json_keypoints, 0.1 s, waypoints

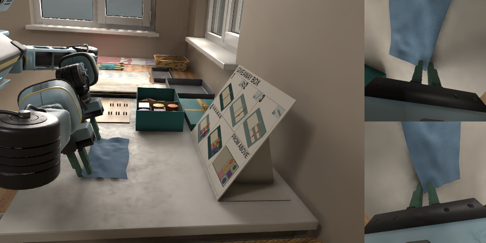R 423 -74 17, 31 1 -95, 95 -1 31, 14. L 424 144 17, 30 1 -95, -95 0 -30, 14. Base. Camera 552 -815 444, 15 92 -35, 99 -14 7
{"right": {"points": [386.6, -74.7, 131.1, 407.1, -73.4, 11.7, 439.6, -73.7, 22.1]}, "left": {"points": [387.5, 143.4, 131.1, 407.7, 144.1, 11.6, 439.7, 144.3, 21.8]}, "base": [0.0, 0.0, 0.000]}

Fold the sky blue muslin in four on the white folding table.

{"right": {"points": [385.5, -74.8, 131.4, 401.5, -73.4, 10.7, 441.0, -73.7, 23.1]}, "left": {"points": [386.8, 143.1, 132.7, 403.2, 143.8, 12.0, 443.0, 143.9, 24.6]}, "base": [0.0, -0.5, 0.000]}
